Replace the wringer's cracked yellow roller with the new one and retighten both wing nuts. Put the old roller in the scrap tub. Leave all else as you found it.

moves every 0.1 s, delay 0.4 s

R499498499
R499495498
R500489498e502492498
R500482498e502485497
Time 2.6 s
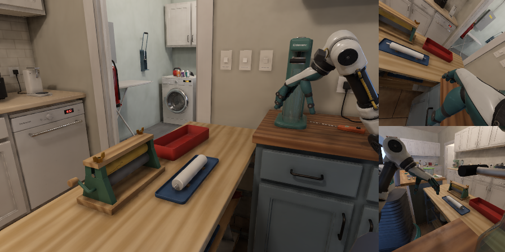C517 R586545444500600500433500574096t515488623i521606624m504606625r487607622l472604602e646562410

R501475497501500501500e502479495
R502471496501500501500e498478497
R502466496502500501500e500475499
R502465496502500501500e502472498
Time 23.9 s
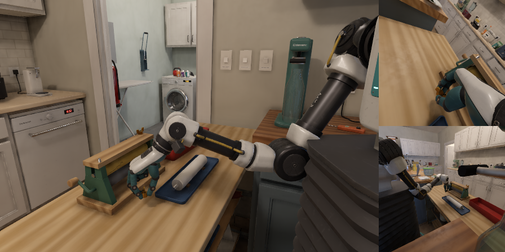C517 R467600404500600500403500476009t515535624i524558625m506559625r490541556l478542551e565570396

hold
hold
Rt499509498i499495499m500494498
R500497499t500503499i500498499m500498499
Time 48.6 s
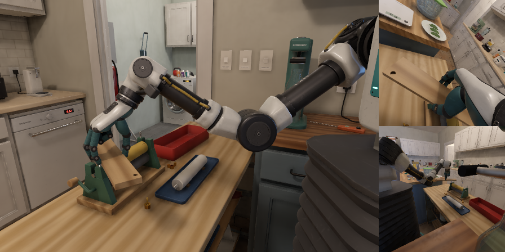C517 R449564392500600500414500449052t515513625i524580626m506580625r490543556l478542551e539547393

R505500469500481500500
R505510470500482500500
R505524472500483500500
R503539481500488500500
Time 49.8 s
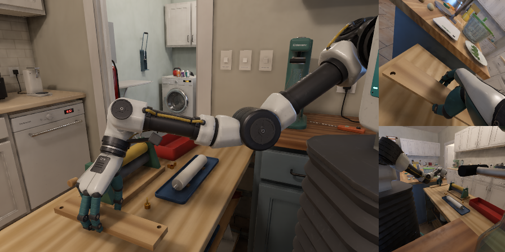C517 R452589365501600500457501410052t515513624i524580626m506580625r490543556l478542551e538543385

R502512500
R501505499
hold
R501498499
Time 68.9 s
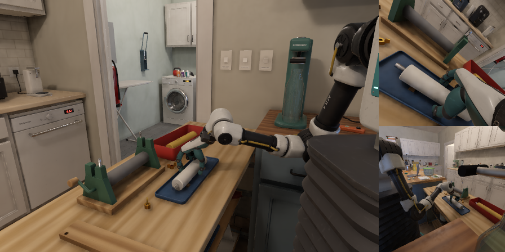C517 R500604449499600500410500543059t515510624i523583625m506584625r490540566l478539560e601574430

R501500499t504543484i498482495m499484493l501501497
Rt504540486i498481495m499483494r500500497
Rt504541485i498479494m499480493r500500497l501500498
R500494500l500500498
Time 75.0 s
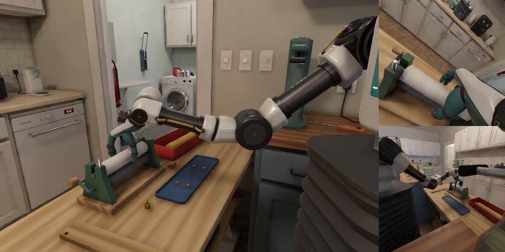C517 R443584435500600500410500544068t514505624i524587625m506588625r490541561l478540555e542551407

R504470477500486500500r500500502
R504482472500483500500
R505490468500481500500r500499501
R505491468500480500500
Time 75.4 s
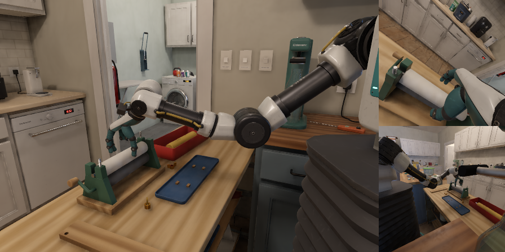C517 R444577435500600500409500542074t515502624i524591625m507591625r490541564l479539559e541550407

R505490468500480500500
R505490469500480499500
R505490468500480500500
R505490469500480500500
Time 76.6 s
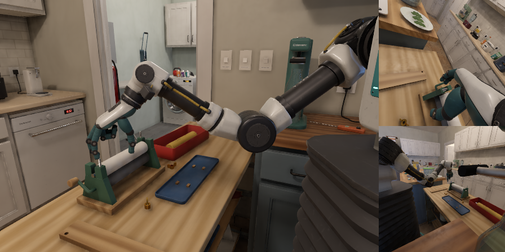C517 R447565399500600500406500465074t515502624i524591625m506591625r490540566l479539560e540549396

R505529468499480500500
R505527469500481500500
R505526470500482500500
R505525471500482500500
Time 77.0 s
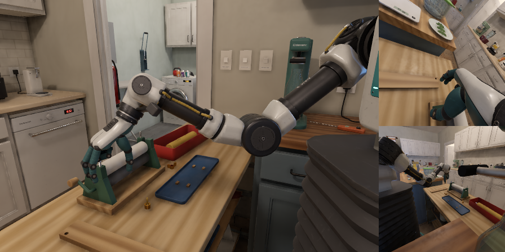C517 R449574389500600501417500444074t515502624i524591625m506591625r490540566l479539560e541550392

R504522476500484501500
R503518479500487501500
R503511485500491500500
R502507490500494500500
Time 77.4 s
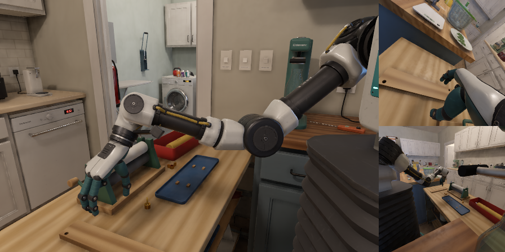C517 R451587374500600500439500421074t515502624i524591625m506591625r490540566l479539560e541549388

R502503495
hold
hold
hold
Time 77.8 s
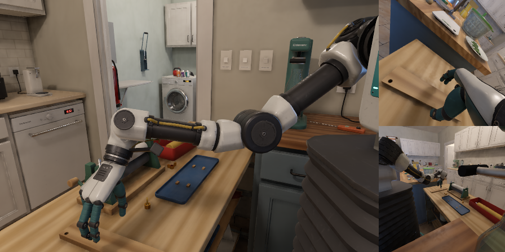C517 R451596366500600500455500411074t515502624i524591625m506591625r490540566l479539560e538545386

R501506499500499500500
R500514499
R501520500500499500500
R501520500
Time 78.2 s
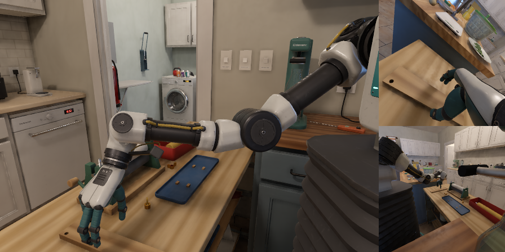C517 R452597365500600500457500410074t515502624i524591625m506591625r490540566l479539560e538544386

R501517500
R501511499
R501505499
hold
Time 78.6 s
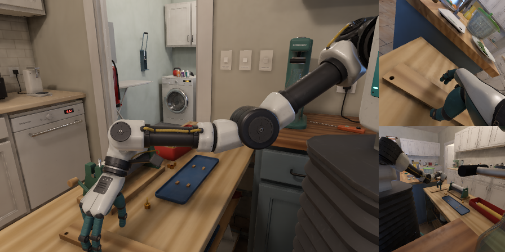C517 R452603365500600500458500409074t515502624i524591625m506591625r490540566l479539560e537543387

hold
hold
Rt500514500i500488500m500488500
R501499499
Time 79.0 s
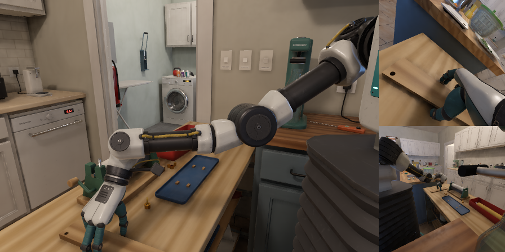C517 R452608365500600500458500409074t515502624i524591625m506591625r490540566l479539560e536542387

Rt500513500i500488500m500488500
Rt500499500i500499500m500495500
Rt500515498i499493499m500493498r500500499l500500499
Rt502532494i498486498m499487496r500500497l500500497
Rt503544487i498480496m499481494
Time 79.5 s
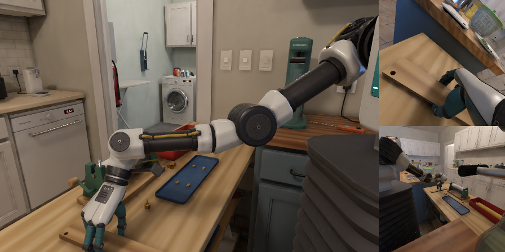C517 R451608365500600500458500409056t515511624i524582625m506582625r490540566l479539560e536542387

R501493499r500500497l501500497
R501484499t504544487i498477496m500478494r500500497
R501470499l501501498
R501458499t504543486r500500497l500501498
R501448499
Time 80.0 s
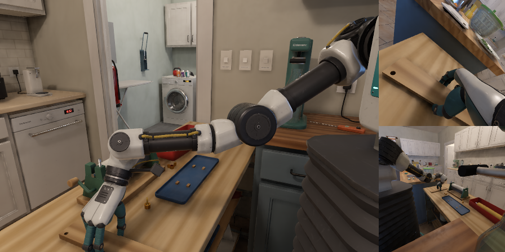C517 R451608365500600500458500409052t515513624i523580625m506580625r490540563l479539557e536541387

R501444499t504544486r500501497l500500498
R501443501500501500500
R500442504500503500500m499478493r500501498l500501498
R500450511500507499500
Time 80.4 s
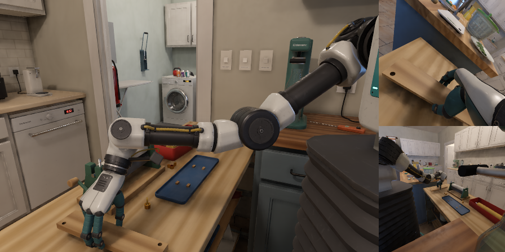C517 R451598365500600500458500409052t515513624i523580625m507580625r490540560l479540555e538544386

R498461519500513499500
R498477526500517499500r500501499l500501499
R498488529500519500500
R498494530501520500500
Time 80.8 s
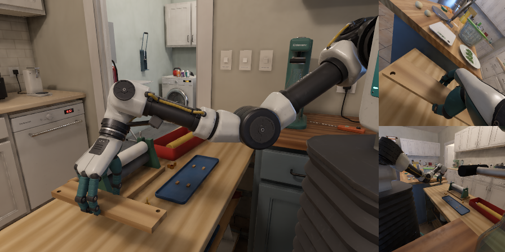C517 R451576366499600500456500410052t515513624i523580626m507580625r490541557l479540552e537542385

R497496529500520500500r499502500
R497496528500519500500
R497496528500519500500
R497496529501519500500
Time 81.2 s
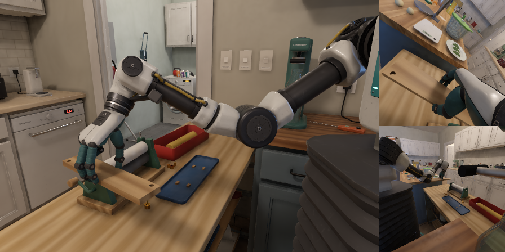C517 R450566376500600500438500421052t515513624i523580626m507580625r490542556l478542551e537543388

R497496529501519500500
R498496529501519500500
R498496528500519500500
R497496528500520501500
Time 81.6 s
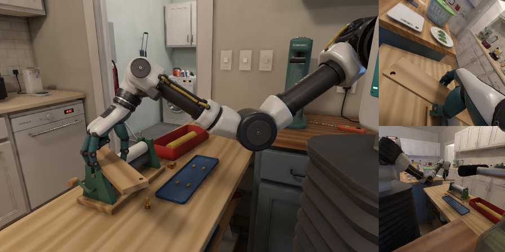C517 R449565388500600499419500441052t515513624i523580626m507580625r490543556l478542551e539547393

R497496529501519500500
R498496529501519500500
R498495529500519500500
R498496529500520500500
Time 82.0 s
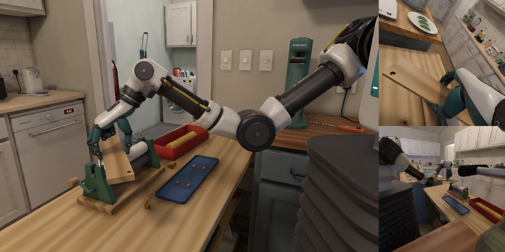C517 R448564400500600500406500465052t515513624i523580626m507580625r490543556l478542551e540548397

R497496529501520500500
R497496528501519500500
R498495528501519500500
R498495528501519501500
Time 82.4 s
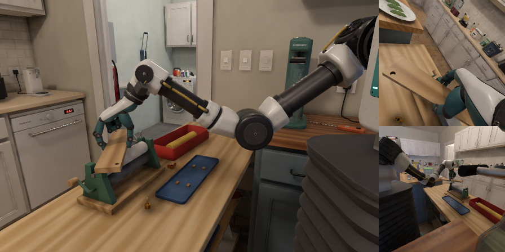C517 R446563412500600500400500491052t515513624i523580626m507580625r490543556l478542551e540549401

R498496527500518501500
R498499523500515500500
R499502518500512500500
R499506511501509500500
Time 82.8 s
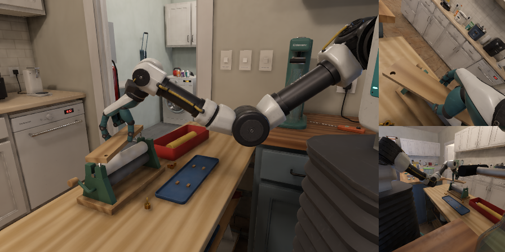C517 R445563424501600500402501519052t515513624i523580626m507580625r490543556l478542551e539547405

R500509504
R501509499
hold
hold
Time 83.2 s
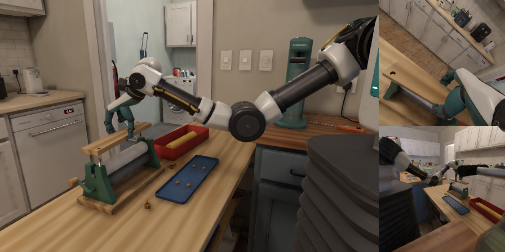C517 R444563434500600499408500540052t515513624i523580626m507580625r490543556l478542551e538546408

hold
R501498499
R501500499
R502502499
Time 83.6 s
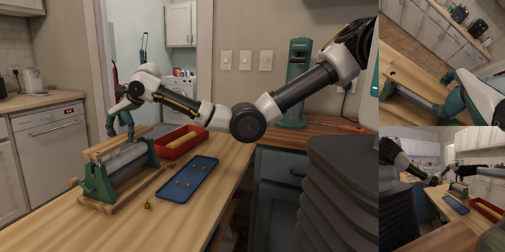C517 R443567436500600500410500544052t515513624i523580626m507580625r490543556l478542551e538546408

R502504499
R502504499
R501503499
R501503499
R501503499
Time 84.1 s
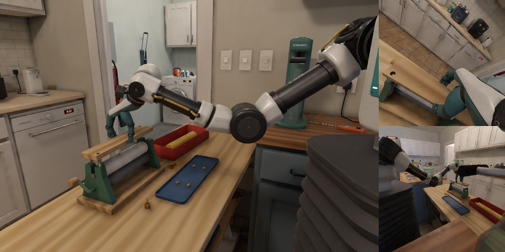C517 R443567436500600500410500544052t515513624i523580626m507580625r490543556l478542551e539547408

R501503499
R501503499
R501503499
R501504499
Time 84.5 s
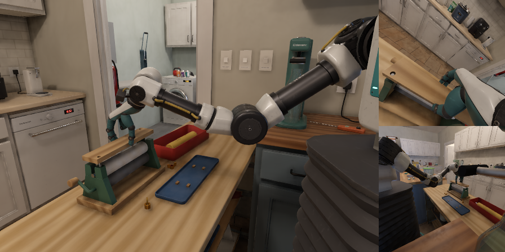C517 R444570436500600500410500544052t515513624i523580626m507580625r490543556l478542551e539548408

R501504499
R501504498
R501503498
hold
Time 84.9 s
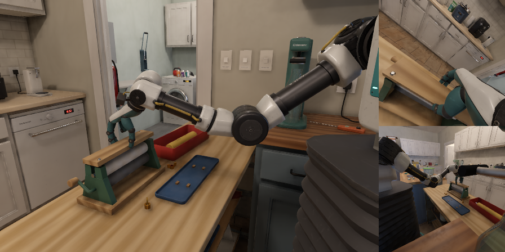C517 R444572436500600500410500544052t515513624i523580626m507580625r490543556l478542551e540548408

R502501499
hold
hold
Rt502523496i500489499m499489498
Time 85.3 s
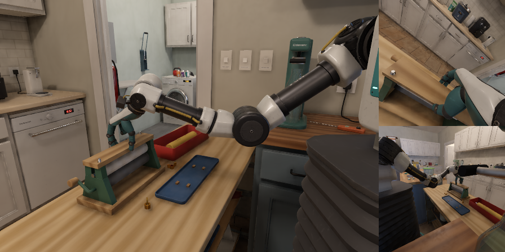C517 R444574436500600500410500544052t515513624i523580626m507580625r490543556l478542551e540549408

R502500499t500499500i500499500m500499500
Rt500498500i500502500m500502500
Rt500496500i499504500m500504500
Rt500490500i500510500m500510500r500499502l500499501
Rt500486499i500515499m500515499r500498506l501497503
Rt500491500i500508500m500508500r500499504l500499504
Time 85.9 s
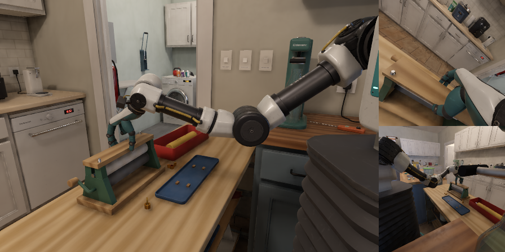C517 R444574436500600500410500544055t515511624i524581626m506581626r490543556l478542551e540549408

Rt500498500i500502500m500502500r501497504l500499503
R501496499t500508500i500493500m500493500r500499505l501499506
R501488499t500513500i500489500m500488500r500499505l501499505
R502479497500498500500t500512500i500489500m500488500
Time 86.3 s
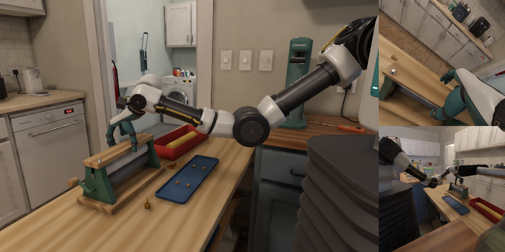C517 R444575436500600500410500544080t515500624i523594625m506594625r490542560l478540553e540549408

R510475487500493500500t500511500i500489500m500489500
R519478475500487500500t501509500i500496500m500496499r500500499l500500499
R525485466500483500500t500502500i500497500m500496500r500500499l501500500
R527492464500482500500t500502500i500497500m500497500
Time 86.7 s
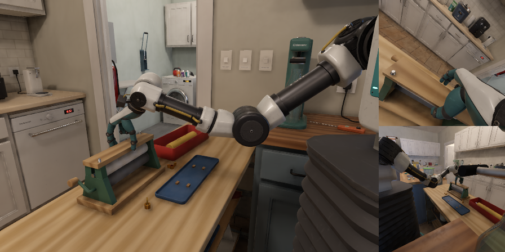C517 R444572436500600500410500543063t515508624i523586626m506585625r490540566l479539559e540549408

R527509465500482499500t501516497i500489498m500490498r500500498l500501499
R525526467499482499500t499500500i500499500m500499500r500500501l500500501
R521539472499485499500t500496500i500502500r500500501l500500501
R518544476500487500500t499492501
